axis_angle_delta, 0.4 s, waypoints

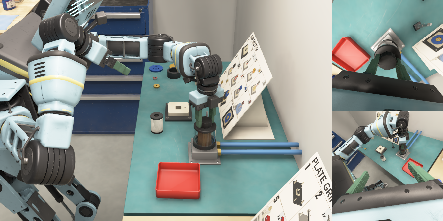R 338 -143 432, 35 65 -68, 84 -54 -9, 110. L 591 44 140, -1 0 -100, 74 67 -1, 43. Base. Camera 678 -1134 925, -16 83 -53, 98 18 -1

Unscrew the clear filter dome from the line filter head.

right position: 0.0 0.0 0.0
left position: 0.1 0.0 0.0; rotation: 0.01 0.00 1.00 51.1; gripper: 3.0
base: 0.0 0.0 0.0
